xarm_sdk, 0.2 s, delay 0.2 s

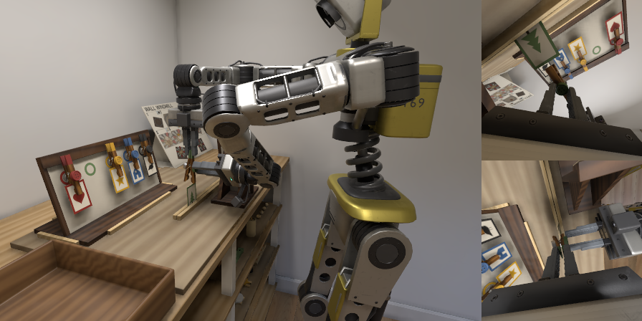R 465 -48 191, -2 0 -100, -96 27 2, 10. L 443 -41 142, 96 -27 -4, 22 70 68, 23. Base. Camera 277 785 406, 5 -96 -27, -100 -6 2
right.set_servo_cartesian([465.5, -48.0, 191.1, 178.6, -0.4, -105.5])
right.set_gripper_position(77)
left.set_servo_cartesian([442.7, -41.4, 142.3, 92.9, 46.8, 76.3])
left.set_gripper_position(178)
base.move(0.0, 0.0, 0.0)

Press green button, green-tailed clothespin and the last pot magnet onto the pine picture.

right.set_servo_cartesian([462.7, -47.1, 183.8, 179.6, -0.4, -105.0])
right.set_gripper_position(66)
left.set_servo_cartesian([440.7, -40.8, 135.4, 91.5, 46.8, 75.8])
left.set_gripper_position(0)
